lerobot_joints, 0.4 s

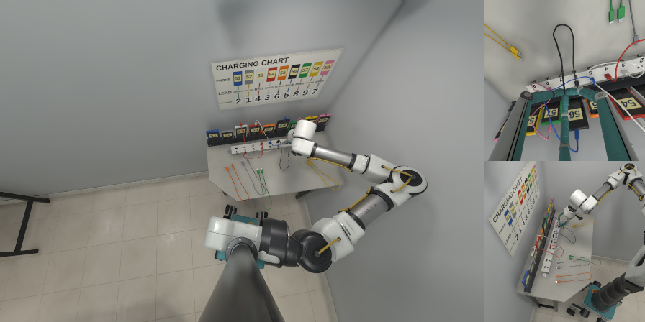R joints 96 52 -106 128 67 -74 17, 554 -165 157, 32 2 -95, 41 90 16, 1, tips 0 -6 201, 7 4 200, -6 5 201. Torso joints 428. Base. Camera 38 1 1077, 35 8 -93, 20 -98 -1
{"j1.pos": 96.3, "j2.pos": 52.0, "j3.pos": -106.0, "j4.pos": 128.5, "j5.pos": 67.1, "j6.pos": -74.0, "j7.pos": 16.7, "grip.pos": 1, "thumb_x.pos": 0.0, "thumb_y.pos": -5.7, "thumb_z.pos": 200.5, "index_x.pos": 6.6, "index_y.pos": 4.1, "index_z.pos": 200.1, "middle_x.pos": -5.5, "middle_y.pos": 4.7, "middle_z.pos": 200.7, "t1.pos": 427.5, "forward.pos": 0.0, "left.pos": 0.0, "turn_left.pos": 0.0}

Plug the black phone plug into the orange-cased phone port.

{"j1.pos": 99.1, "j2.pos": 35.2, "j3.pos": -99.9, "j4.pos": 110.4, "j5.pos": 87.3, "j6.pos": -81.3, "j7.pos": 14.2, "grip.pos": 0, "thumb_x.pos": 0.0, "thumb_y.pos": 4.4, "thumb_z.pos": 197.5, "index_x.pos": -3.4, "index_y.pos": -1.9, "index_z.pos": 196.1, "middle_x.pos": 4.5, "middle_y.pos": -2.3, "middle_z.pos": 195.7, "t1.pos": 427.6, "forward.pos": 0.0, "left.pos": 0.1, "turn_left.pos": 0.0}
